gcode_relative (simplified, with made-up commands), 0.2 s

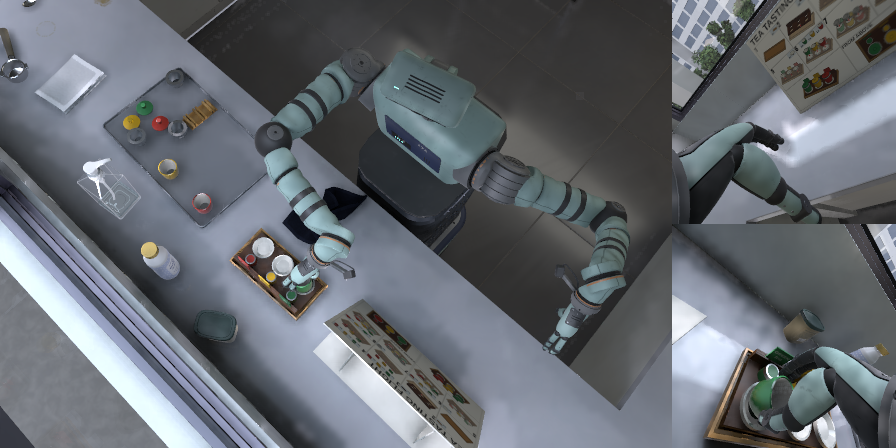R 571 29 73, 0 0 -100, 94 -34 0, 47, tips 13 10 104, 17 69 105, 3 71 105. L 253 563 145, 0 -1 -100, -94 -34 0, 81, tips 13 10 103, 18 -89 104, 3 -89 105. Base. Camera 781 306 1479, -26 -22 -94, -68 73 2

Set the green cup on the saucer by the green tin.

T1 G91 G1 X-0.5 Y-1.4 Z16.1 A0.0 B0.0 C0.0 S61.3
T1 M100 (thumb) 0.0 -9.7 0.0
T1 M100 (index) 0.0 7.2 0.0
T1 M100 (middle) 0.0 9.0 0.0
